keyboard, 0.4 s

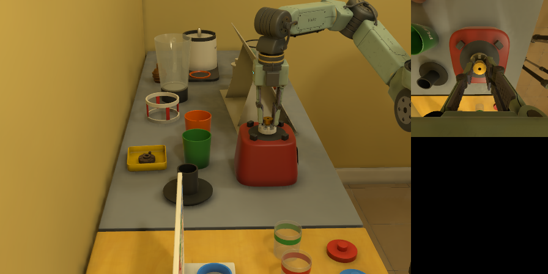R 164 532 1192, 0 100 0, 100 0 2, 25. Base. Camera 700, 0 45 90, 100 0 0

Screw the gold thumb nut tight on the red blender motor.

> e1 x11
